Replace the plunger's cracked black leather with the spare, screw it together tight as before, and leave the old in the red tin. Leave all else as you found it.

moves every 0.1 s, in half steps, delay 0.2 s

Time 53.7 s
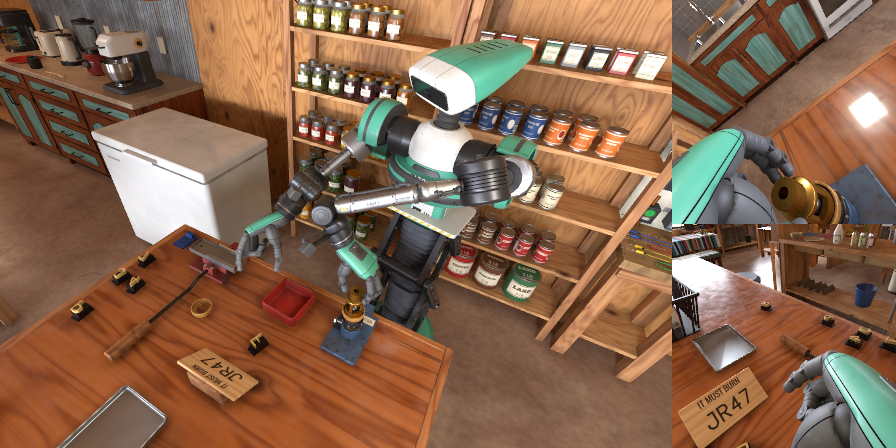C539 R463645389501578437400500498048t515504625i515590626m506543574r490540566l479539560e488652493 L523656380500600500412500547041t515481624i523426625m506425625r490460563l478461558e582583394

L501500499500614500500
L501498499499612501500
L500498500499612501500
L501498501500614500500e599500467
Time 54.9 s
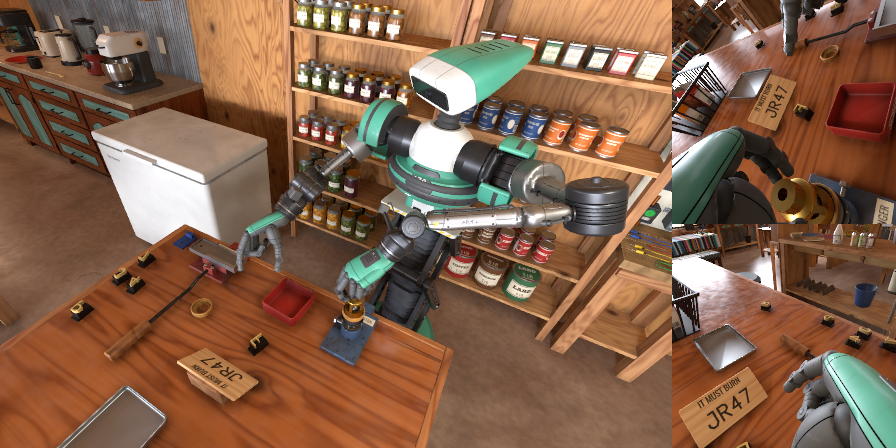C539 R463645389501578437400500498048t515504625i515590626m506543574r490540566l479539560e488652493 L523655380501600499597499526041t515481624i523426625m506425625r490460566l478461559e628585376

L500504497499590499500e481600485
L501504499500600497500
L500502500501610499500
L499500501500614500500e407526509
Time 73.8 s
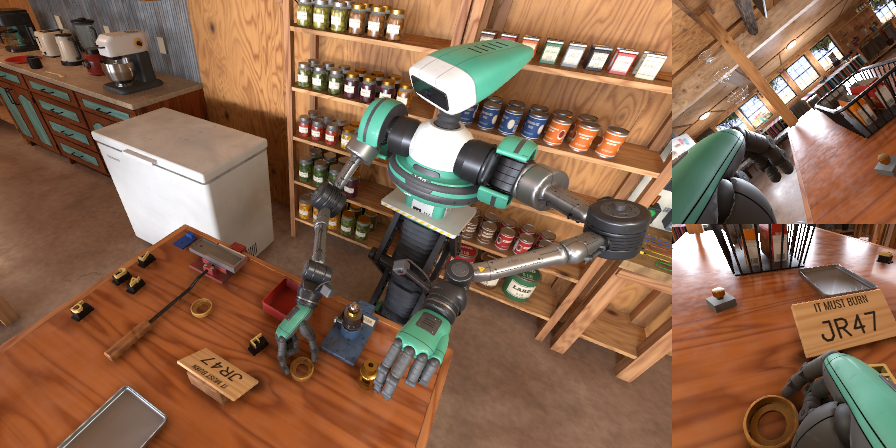C539 R490693355528579446411500454036t515512624i515583626m506543570r490541562l479539556e503658479 L532638318466582454549558565046t515484624i524423625m506423625r490460566l478461559e643595375

R520422552i500502500r500500502l500500502e472500539
R537416554e476498535
R553412555500502500500e481498526
R561410555
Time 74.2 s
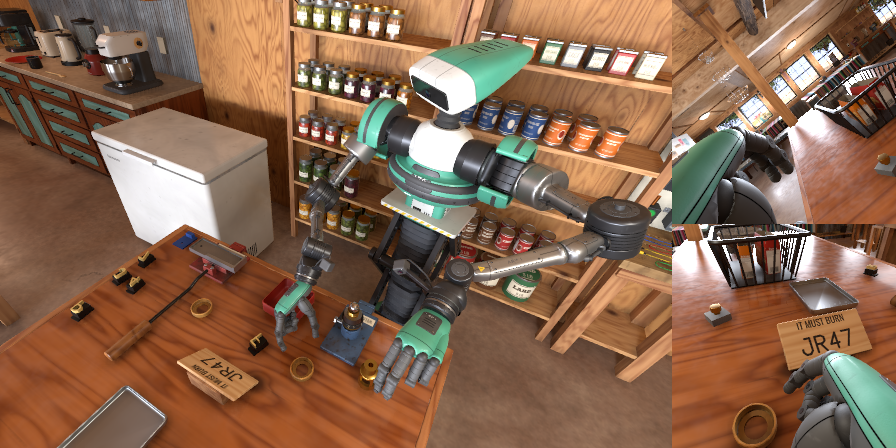C539 R489681363528579445411500454045t515506624i515588625m506543574r490540564l479539558e498658487 L532638318465582454549558565046t515484624i524423625m506423625r490460566l478461559e643595375

R566418556
R564430557501500499500
R564464557501502499500
R564500552
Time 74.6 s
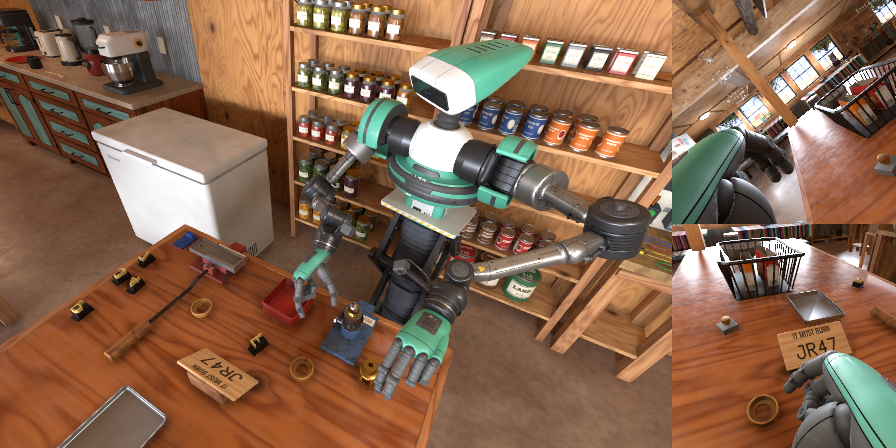C539 R499663374527579445410499455046t516505624i515589625m506544574r490541566l479539560e495658491 L532638318466582454549558565046t515484624i524423625m506423625r490460566l478461559e643595375

R559536536e514522526
R552556518e516522521
R538564494e520520508
R529562475e524516495
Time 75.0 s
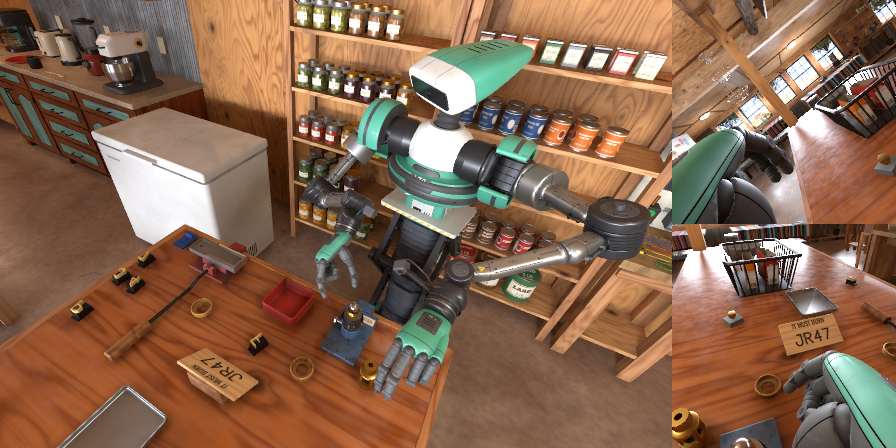C539 R513660386526579444410500456046t516505624i515589625m506544574r490541566l479539560e497662495 L532638318465582454549558565046t515484624i524423625m506423625r490460566l478461559e643595375

R519550468e521510487
R515540473e518506487
R509526484
R505512491
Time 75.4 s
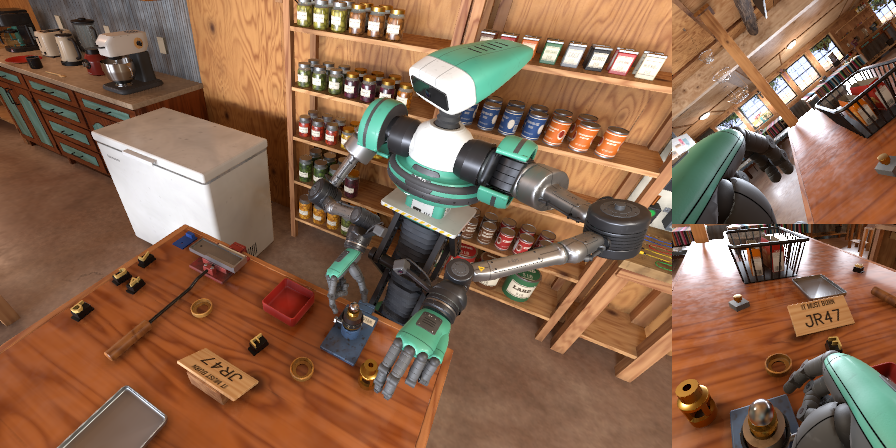C539 R519672382527579445410500456046t516505624i515589625m506544574r490541566l479539560e501665495 L532638318466582454549558565046t515484624i524423625m506423625r490460566l478461559e643595375

R501506496
hold
hold
hold
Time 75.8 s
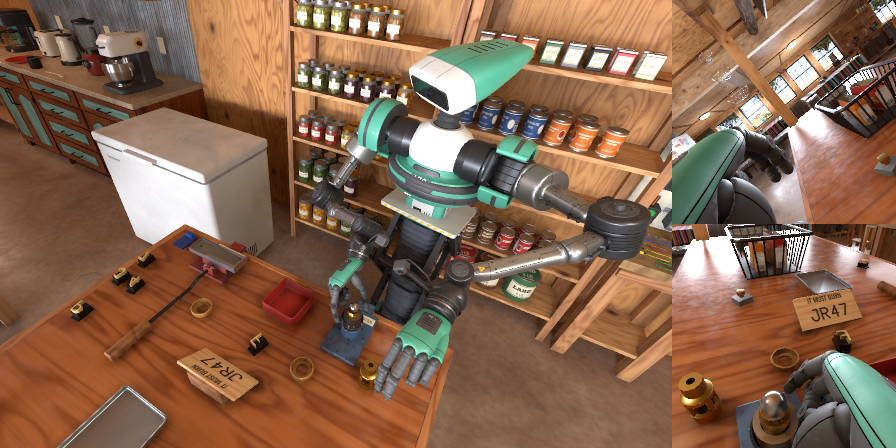C539 R521675380527579445410500456046t516505624i515589625m506544574r490541566l479539560e503666494 L532638318466582454549558565046t515484624i524423625m506423625r490460566l478461559e643595375

hold
hold
R499496501
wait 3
Rt500505500i500494500
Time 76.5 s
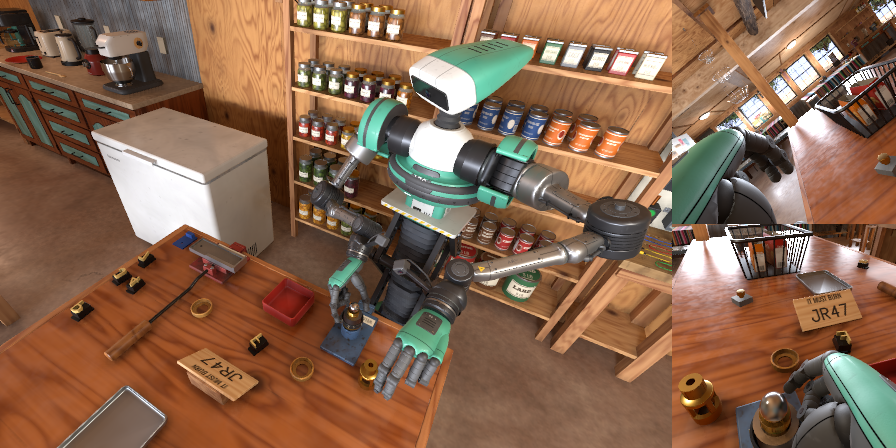C539 R520675380527579445410500456046t516505624i515589625m506544574r490541566l479539560e503666494 L532638318466582454549558565046t515484624i524423625m506423625r490460566l478461559e643595375

Rt500511500i500488500
Rt500511500i500488500
Rt499511500i500488500
Rt499509500i500489500
Rt500499500i500499500
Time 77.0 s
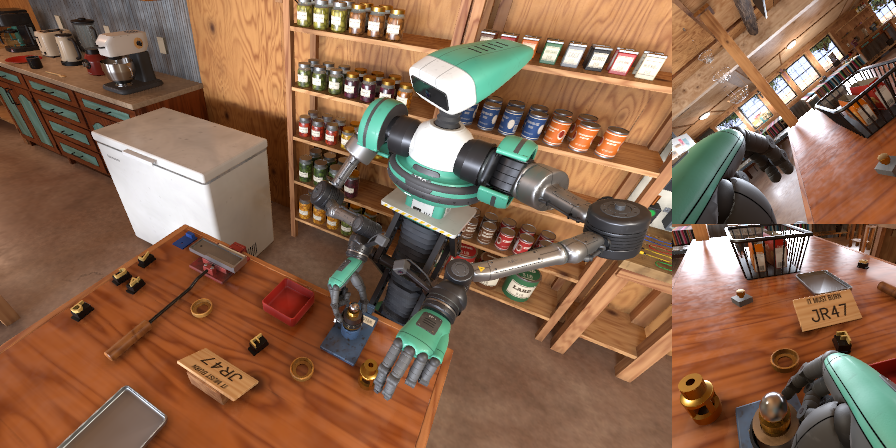C539 R520675380527579445410500456032t516514624i515578625m506544574r490541566l479539560e503666494 L532638318466582454549558565046t515484624i524423625m506423625r490460566l478461559e643595375

Rt501506499i501493499m500500498r500500499l500500498
Rt501515497i502485496m500500497r500500497
Rt501519496i502481495m500500497l501500497
Rm500500497r500500497
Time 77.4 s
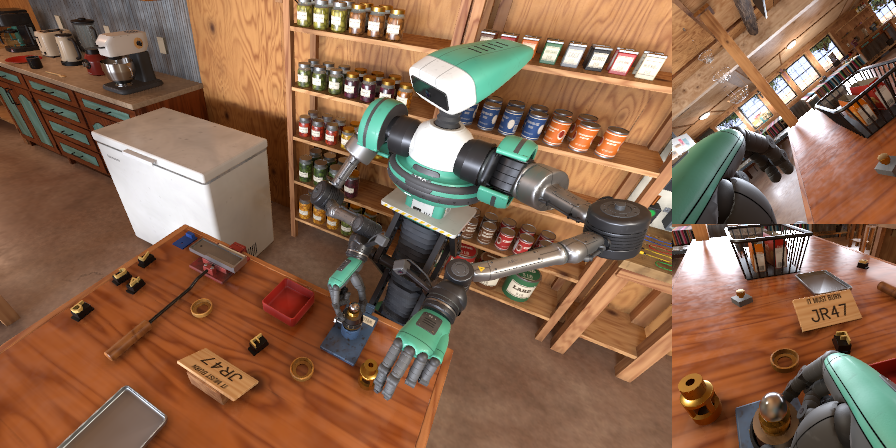C539 R520675380527579445410500456027t515517625i515574626m506544574r490541566l479539559e503666494 L532638318466582454549558565046t515484624i524423625m506423625r490460566l478461559e643595375

R501496501t502522495i503478494m500500497r500500497l501501497
R501492501m500500497r500500497
R500482500m500500497r500500497l500500498
R500470500m500500497r500500497l500500498
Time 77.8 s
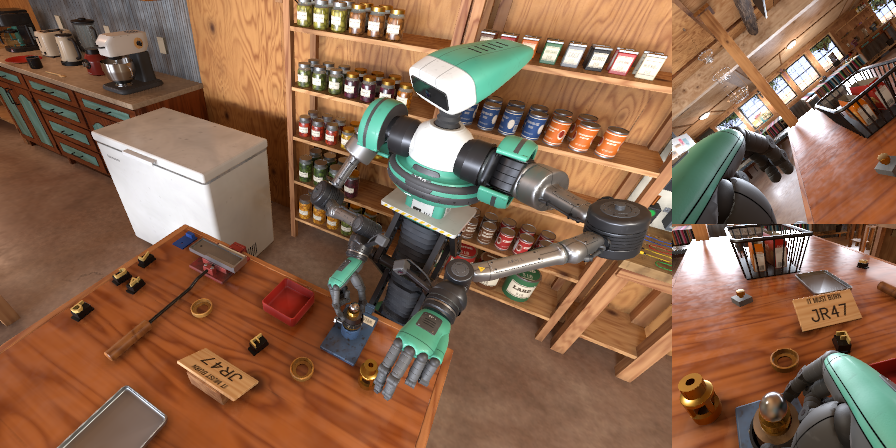C539 R520675380527579445410500456024t515518624i515572625m506544569r490540561l479540555e503666494 L532638318466582454549558565046t515484624i524423625m506423625r490460566l478461559e643595375

R500462500
R501456501m500500497r500501498l500501498
R500452500
R500450500
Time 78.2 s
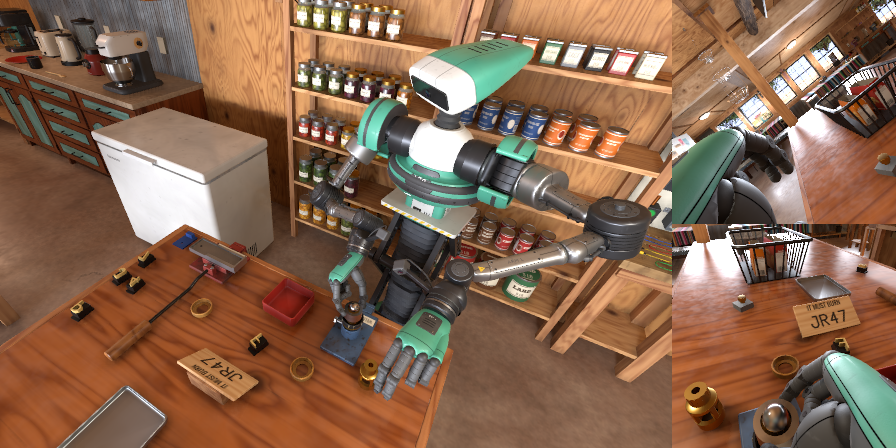C539 R520670380527579445410500456024t515519624i516572625m506544566r490540558l479540553e503665492 L532638318466582454549558565046t515484624i524423625m506423625r490460566l478461559e643595375

R506452500m500501498r499501499l500501499e492484476
R517452497500498500500
R536460490500492500500
R560474482500486500500r500501499
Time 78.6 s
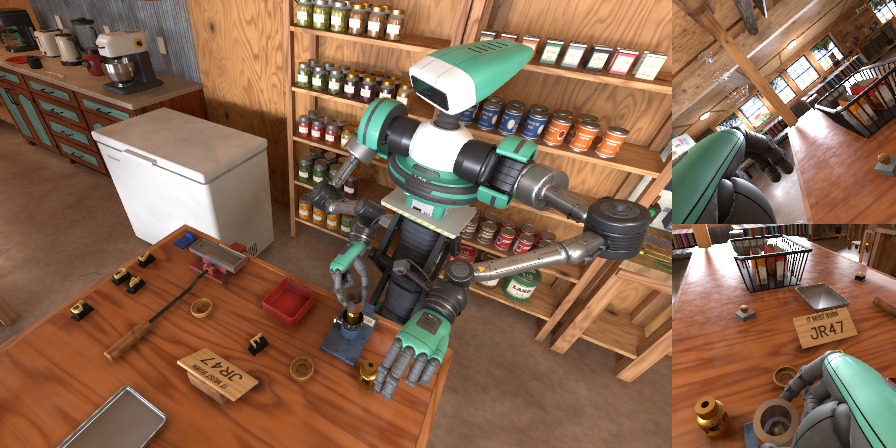C539 R521660380527579445410500456025t515519624i516572625m506544563r490542557l478541551e502662488 L532638318466582454549558565046t515484624i524423625m506423625r490460566l478461559e643595375

R578498478500484500500
R586524476500482500500
R580550479500484500500e527512489
R567572484500486500500e523516502
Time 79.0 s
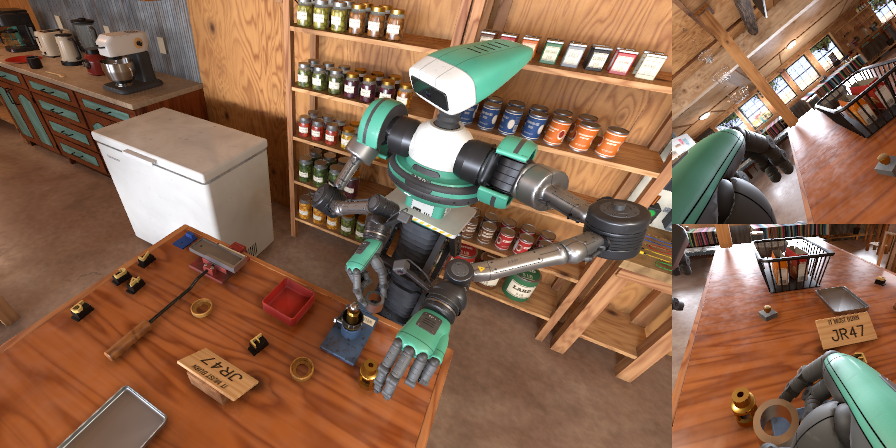C539 R534657376532579448414500448025t515519624i516572625m506545563r490543556l478542551e505661482 L532638318466582454549558565046t515484624i524423625m506423625r490460566l478461559e643595375

R558584485499488499500e523520511
R552590486499488499500e526522513
R546588489499490499500e524520512
R538584492500492500500e520516511
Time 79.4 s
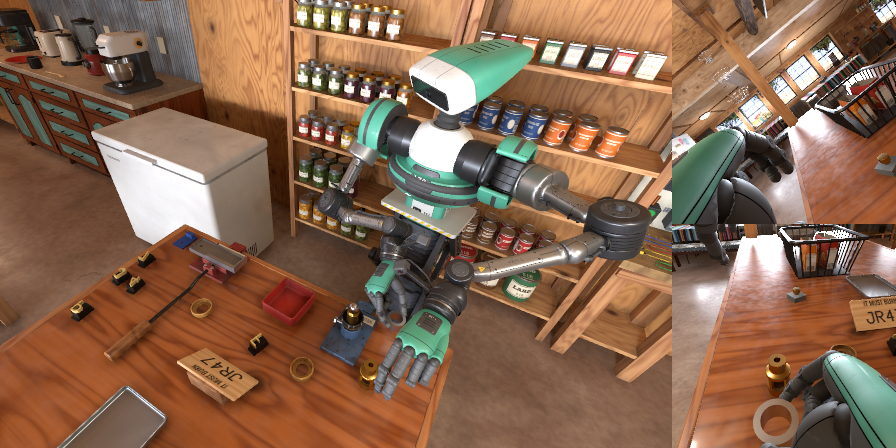C539 R546669372536579451419500441025t515519624i516572625m506545563r490543556l478542551e510664481 L532638318466582454549558565046t515484624i524423625m506423625r490460566l478461559e643595375

R527572495500494500500
R514556497
R506538500
R501520501
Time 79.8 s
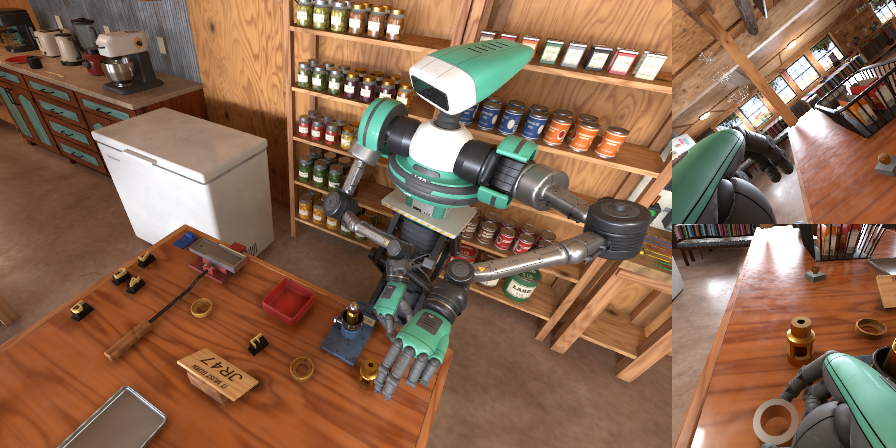C539 R555688370539579453423500436025t515519624i516572625m506545563r490543556l478542551e515667483 L532638318466582454549558565046t515484624i524423625m506423625r490460566l478461559e643595375

R501508501
hold
hold
Rt504521495i502478494
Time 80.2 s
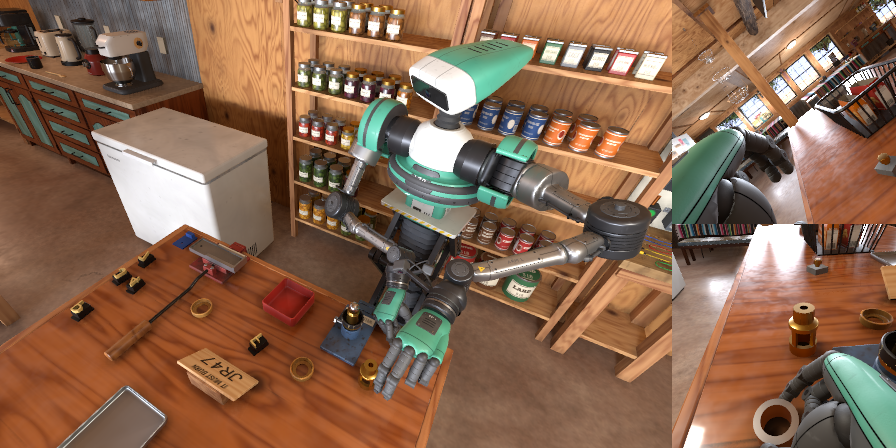C539 R555692370539579453423500436025t515519624i516572625m506545563r490543556l478542551e516668484 L532638318466582454549558565046t515484624i524423625m506423625r490460566l478461559e643595375

hold
Rt502516497i501483496
Rt499506499i501494499
Rt498500500i501501500
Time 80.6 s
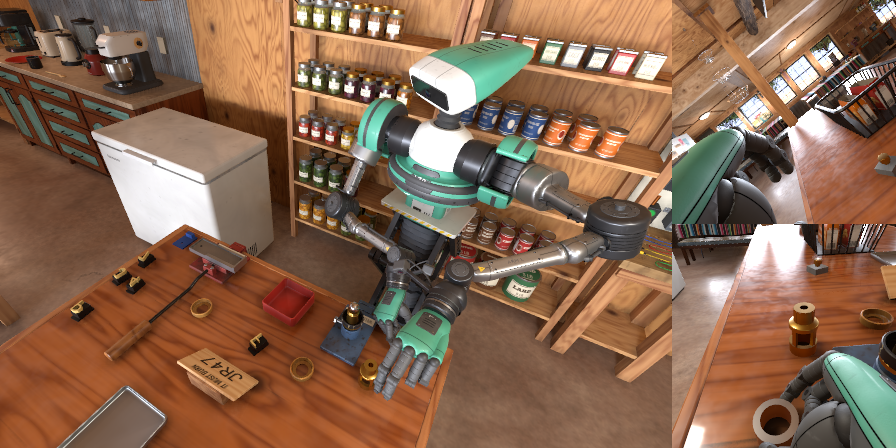C539 R555692370539579453423500436025t517519624i515572625m506545563r490543556l478542551e516669484 L532638318466582454549558565046t515484624i524423625m506423625r490460566l478461559e643595375

Rt499499500i501501500
Rt500499500i501502500
R499500501t500498500i500502500
Rt500495500i500506500m500500502r500499501l500499501
Rt500490500i500511500m500499506r500497503l500499504
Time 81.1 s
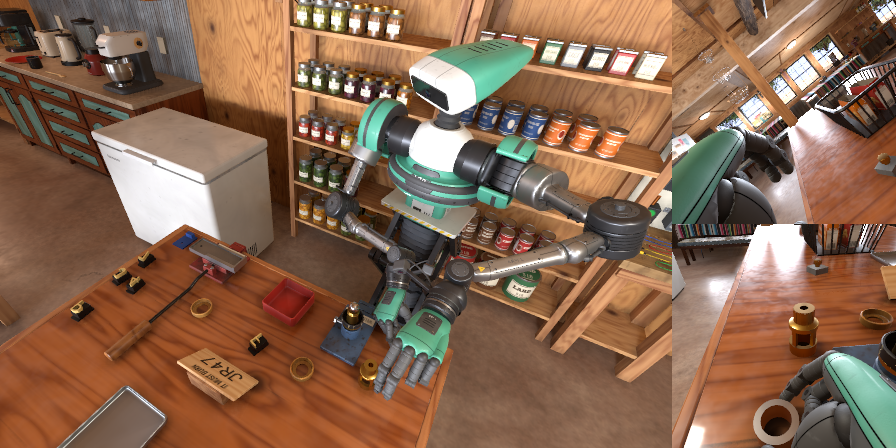C539 R555692370539579453423500436028t515516624i516575625m506545563r490543556l478542551e516668484 L532638318466582454549558565046t515484624i524423625m506423625r490460566l478461559e643595375

R500500500t500489500i500513500m500498507r500498506l500499503
Rm500499507l501499505
Rm500500506r500500503l501499504
Rr500500502l501499504
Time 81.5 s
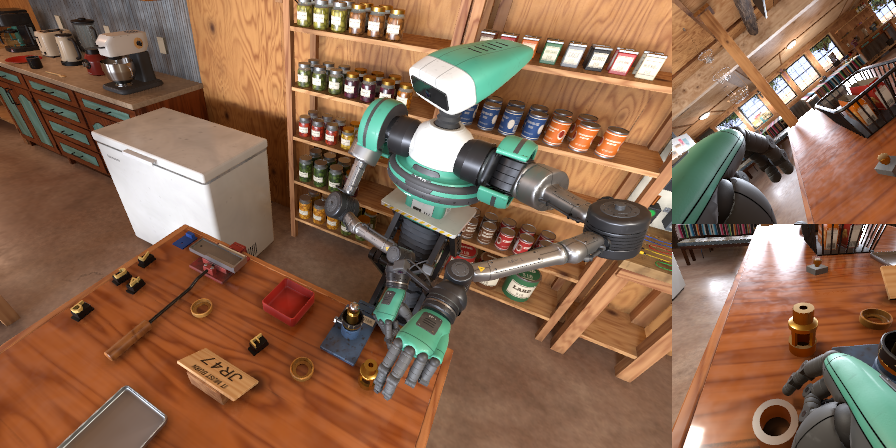C539 R555692370539579453423500436044t515506624i516588625m506543569r490540561l478540554e516669484 L532638318466582454549558565046t515484624i524423625m506423625r490460566l478461559e643595375

Rr500500502
Rr500500502
R500498500r500500502l500500501
R496492504r500500502
R492484509
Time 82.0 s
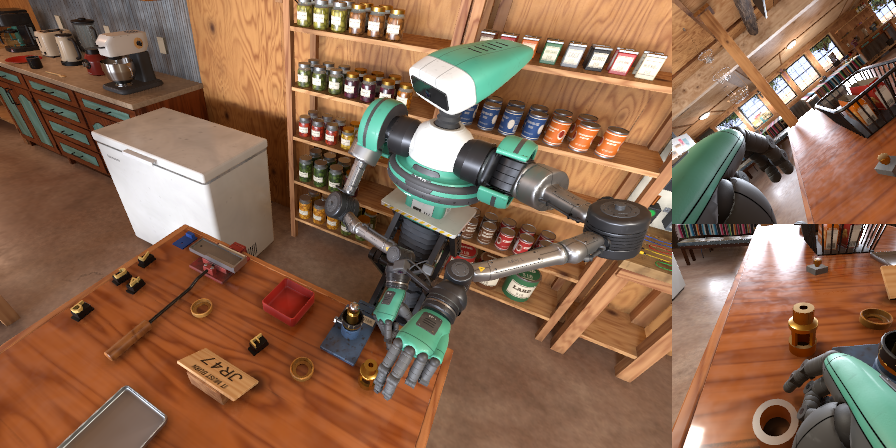C539 R555692370539579453423500436048t515503624i515590625m506543574r490540564l479539559e516669484 L532638318466582454549558565046t515484624i524423625m506423625r490460566l478461559e643595375

R485472516
R481460523
R473446529e468490514
R467436532500502500500e464488513
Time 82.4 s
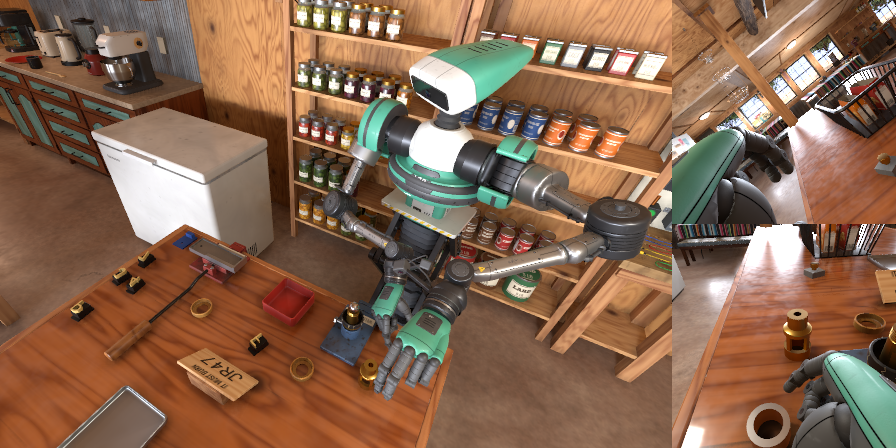C539 R553688372539579453423500436048t515503624i515590625m506543574r490540566l479539560e514668485 L532638318465582454549558565046t515484624i524423625m506423625r490460566l478461559e643595375

R460422528500504500500e466484507
R457414525500506500500e470484500
R451404520500510500500e473478491
R448404520500512500500e474476487
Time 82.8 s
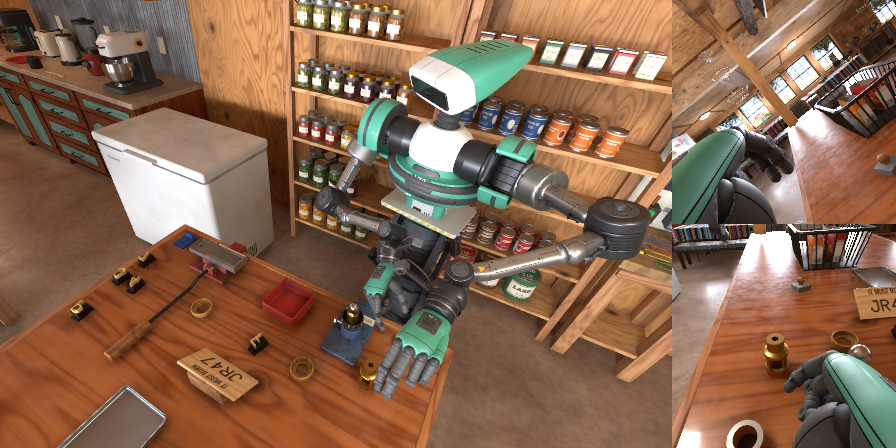C539 R546674378539579452422500437048t515503624i516590625m506543574r490540566l479539560e508666488 L532638318466582454549558565046t515484624i524423625m506423625r490460566l478461559e643596375

R444412519501512501500
R443434520501512501500
R438470522500514500500
R437506523500514500500
